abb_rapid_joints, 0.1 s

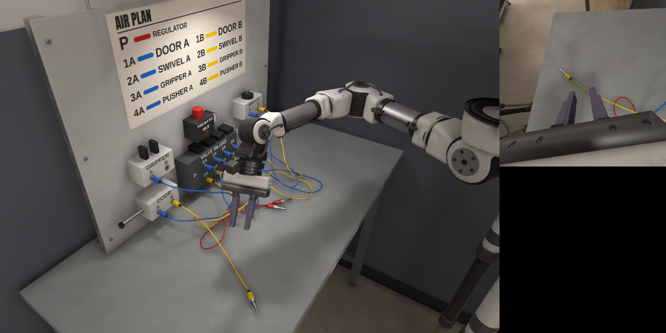R joints 30 88 -89 105 -70 63 -39, 658 309 977, -18 54 -82, 95 32 0, 25. Torso joints 682. Base. Camera 288 804 1576, 47 -67 -57, -82 -57 0
MoveAbsJ [30.0,88.5,-89.1,104.5,-70.1,62.8,-38.8], vmax, fine, tool0;
g_MoveTo 25.2;
Set_torso [681.5];
Set_base [0.0,0.0,0.0];

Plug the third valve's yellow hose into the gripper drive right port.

MoveAbsJ [22.5,85.4,-90.2,99.5,-68.3,68.2,-52.5], vmax, fine, tool0;
Set_base [0.2,0.0,0.0];
